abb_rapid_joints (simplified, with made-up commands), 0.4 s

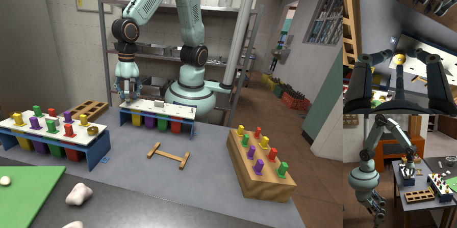R joints 25 16 115 5 42 -115, 377 -178 114, 0 0 -100, 5 100 0, 39, tips 0 -27 146, 24 14 147, -24 14 146. Torso joints 280. Base. Camera 947 177 383, -86 -24 -45, -31 95 8
MoveAbsJ [24.9,15.9,115.1,4.9,42.4,-115.4], v10, fine, tool0;
g_MoveTo 38.7;
Set_thumb [0.0,-27.1,146.5];
Set_index [23.8,13.5,146.8];
Set_middle [-23.9,13.7,146.2];
Set_torso [280.4];
Set_base [0.0,0.0,0.0];

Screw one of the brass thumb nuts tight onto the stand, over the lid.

MoveAbsJ [24.9,15.8,115.3,5.1,42.2,-154.4], v10, fine, tool0;
g_MoveTo 26.3;
Set_thumb [0.0,-19.9,146.5];
Set_index [16.9,9.9,146.4];
Set_middle [-18.7,11.1,146.2];
Set_base [-0.1,-0.2,0.0];
